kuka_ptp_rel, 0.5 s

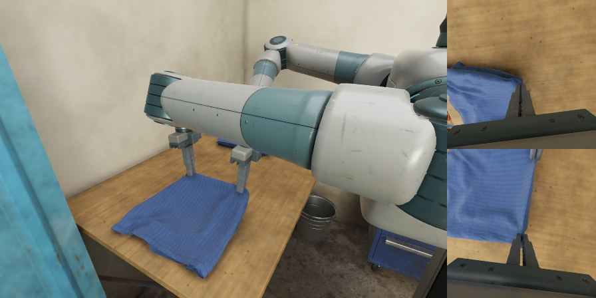R joints 103 22 -121 128 -103 64 105, 465 -78 93, 11 1 -99, 3 -100 -1, 6. L joints 92 -5 -112 53 -70 78 -124, 681 -75 92, -11 1 -99, 2 -100 -1, 3. Torso joints 721. Base. Camera 160 523 538, 48 -77 -41, -85 -53 -1

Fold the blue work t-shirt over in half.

R: PTP_REL {A1 -3.10, A2 3.10, A3 -4.19, A4 -0.40, A5 -5.54, A6 -1.08, A7 -1.36}
R: GRIP(4.4)
L: PTP_REL {A1 -4.94, A2 -5.82, A3 -0.09, A4 -9.93, A5 -0.71, A6 -1.21, A7 -3.31}
L: GRIP(1.5)
SET_torso({t1 0.9})
